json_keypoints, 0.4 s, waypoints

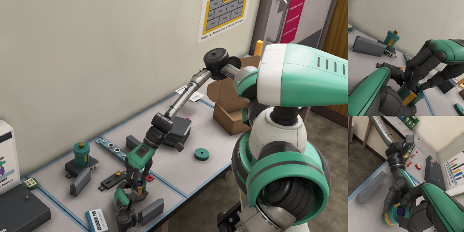R 390 -153 82, 3 -3 -100, 67 74 0, 24, tips 15 26 124, 23 65 125, 6 66 125, -10 40 64, -22 39 59. L 391 -151 39, -54 -78 -30, -82 57 0, 46, tips 15 -15 124, 24 -76 125, 6 -77 125, -10 -43 56, -22 -42 51. Base. Camera 345 1024 1220, -3 -81 -58, -100 -3 9
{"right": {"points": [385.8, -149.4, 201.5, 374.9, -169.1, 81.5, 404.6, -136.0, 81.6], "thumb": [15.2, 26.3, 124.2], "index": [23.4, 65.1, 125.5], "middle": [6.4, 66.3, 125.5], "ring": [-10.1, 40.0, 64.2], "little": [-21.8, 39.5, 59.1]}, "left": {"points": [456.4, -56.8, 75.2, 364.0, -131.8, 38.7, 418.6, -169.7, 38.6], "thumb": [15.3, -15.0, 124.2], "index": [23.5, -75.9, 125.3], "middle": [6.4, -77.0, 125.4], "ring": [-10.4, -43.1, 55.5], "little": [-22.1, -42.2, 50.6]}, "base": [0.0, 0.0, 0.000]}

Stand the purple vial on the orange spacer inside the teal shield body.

{"right": {"points": [383.0, -151.9, 217.5, 370.0, -174.1, 97.6, 403.5, -136.1, 97.6], "thumb": [15.2, 21.9, 124.8], "index": [23.4, 72.5, 125.9], "middle": [6.4, 71.6, 125.7], "ring": [-10.1, 40.0, 65.7], "little": [-20.8, 39.5, 60.1]}, "left": {"points": [456.6, -56.0, 75.2, 370.1, -135.2, 38.7, 412.8, -164.7, 38.7], "thumb": [15.9, -26.9, 122.6], "index": [23.1, -69.8, 124.5], "middle": [6.2, -72.3, 124.2], "ring": [-10.1, -42.5, 55.7], "little": [-21.5, -41.3, 51.0]}, "base": [0.0, 0.1, 0.001]}
